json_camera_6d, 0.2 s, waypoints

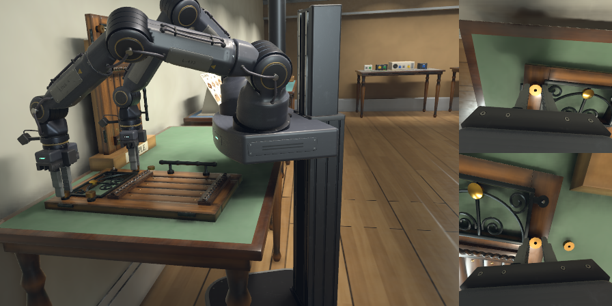R -309 38 1196, 5 96 26, -2 -26 96, 24. L -448 101 989, 5 96 26, 22 -27 94, 24. Base. Camera 385, -4 -96 -26
{"right": {"position": [-0.309, 0.038, 1.196], "rotation": [-0.999, 0.048, -0.003, -0.016, -0.263, 0.965], "gripper": 0.024}, "left": {"position": [-0.448, 0.101, 0.989], "rotation": [-0.974, -0.016, 0.227, 0.223, -0.267, 0.937], "gripper": 0.024}, "base": [0.000, 0.000, 0.000]}

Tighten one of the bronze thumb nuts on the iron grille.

{"right": {"position": [-0.309, 0.039, 1.196], "rotation": [-0.999, 0.046, 0.002, -0.011, -0.263, 0.965], "gripper": 0.042}, "left": {"position": [-0.447, 0.101, 0.989], "rotation": [-0.973, -0.018, 0.230, 0.226, -0.269, 0.936], "gripper": 0.042}, "base": [0.000, 0.000, 0.000]}
